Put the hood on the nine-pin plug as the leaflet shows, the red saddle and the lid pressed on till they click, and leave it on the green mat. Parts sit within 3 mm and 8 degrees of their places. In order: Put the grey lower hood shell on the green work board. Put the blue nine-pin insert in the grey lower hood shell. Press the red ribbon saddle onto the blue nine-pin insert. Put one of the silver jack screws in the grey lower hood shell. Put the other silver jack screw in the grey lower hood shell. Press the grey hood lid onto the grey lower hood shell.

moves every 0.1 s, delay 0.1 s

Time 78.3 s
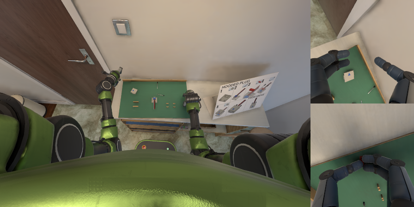C567 R560723348501600505474505404000t500493629i512508631m488508630e554655243 L428688384493581558549452573053t500535633i512465634m488465634e443655255

R501492499
R501484499
R500479499501500500500
R498478498505500500500
R496480498510499500500
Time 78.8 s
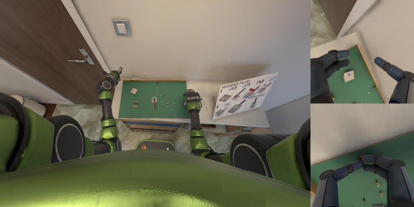C567 R560718348501600505474505404000t500493629i512508631m488508631e554655242 L428688384493581558549452573053t500535633i512465634m488465634e443655255

R491482498515499500500
R486483498519498500500
R481485498521498500500
R477487497521498501500
R473489497521497503500
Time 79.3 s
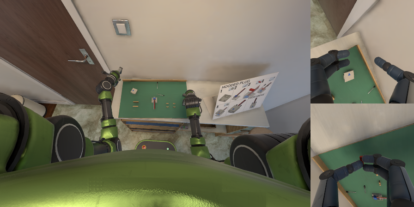C567 R556711348501596526475526407000t500493629i512508631m488508631e555654231 L428688384493581558549452573053t500535633i512465634m488465634e443655255

R468490498521495504500
R457491498519493506500
R446492498515492507500
R436494499509490507500
R430497500504489506500
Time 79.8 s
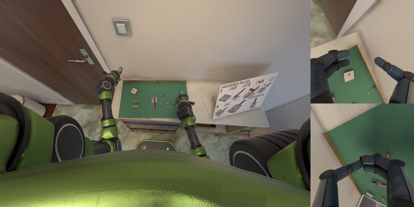C567 R540706348493585552479550416000t500493629i512508631m488508631e560652222 L428688385493581558549452573053t500535633i512465634m488465634e443655255

R430501502496490504500
R434505501489491501500
R444506502484493498500
R455507501482494495500
R464508501481495493500
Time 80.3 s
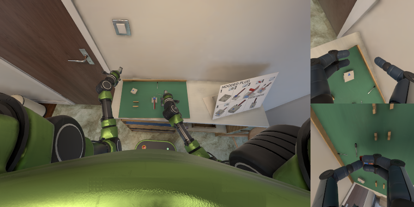C567 R511707349483588545489544411000t500493629i512508631m488508631e561654233 L428688385493581558549452573053t500535633i512465634m488465634e443655255

R470510500480496491500
R475512501480497490500
R479514501481498490500
R485513501484499491500
R491511500488499493500
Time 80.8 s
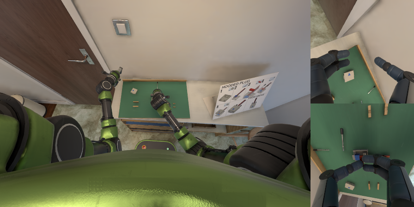C567 R499712349494598518498518402000t500493629i512508631m488508631e550655250 L428688384493581558549452573053t500535633i512465634m488465634e443655255

R496507499493500496500
hold
R501500499499500500500
hold
hold
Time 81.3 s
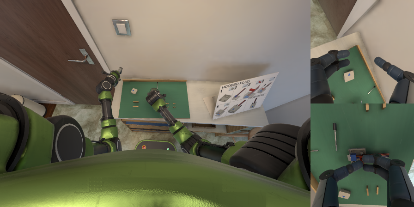C567 R496715349500600507499507400000t500493629i512508631m488508631e546654257 L428688384493581558549452573053t500535633i512465634m488465634e443655255

hold
R501504499
R501508500500501501500
R501509500
R501507500
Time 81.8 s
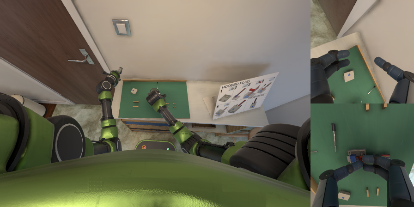C567 R496717349500600506499506400000t500493629i512508631m488508631e546654257 L428688384493581558549452573053t500535633i512465634m488465634e443655255

R500505499
R500504499
R500503499
hold
R501501499
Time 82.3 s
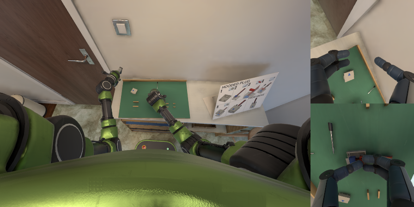C567 R496719349499600506498506400000t500493629i512508631m488508631e545654257 L428688384493581558549452573053t500535633i512465634m488465634e443655255

R501501499
hold
hold
hold
Rt500506496i500495498m500495497
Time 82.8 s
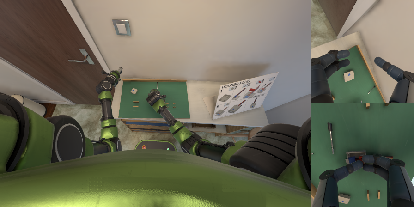C567 R496720349499600507498507400000t500493629i512508631m488508631e545654257 L428688384493581558549452573053t500535633i512465634m488465634e443655255

R500501499t500507495i500494497m500494496
R500502499
R500503499
R501504499
R501505499
R501506499
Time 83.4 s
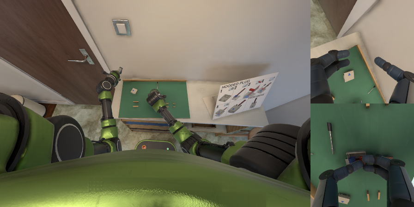C567 R496720349499600507499507400000t500493628i512508631m488508630e545654258 L428688385493581558549452573053t500535633i512465634m488465634e443655255

R501507499
R501507499
hold
R501504499
R501501498
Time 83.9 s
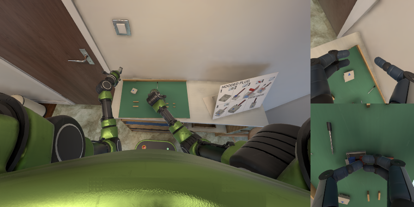C567 R496721350499600507499507400000t500493628i512508630m488508630e545654258 L428688385493581558549452573053t500535633i512465634m488465634e443655256

R501500498
hold
hold
hold
Rt500504498i500497499m500497499
Rt500500499i500500499m500500499
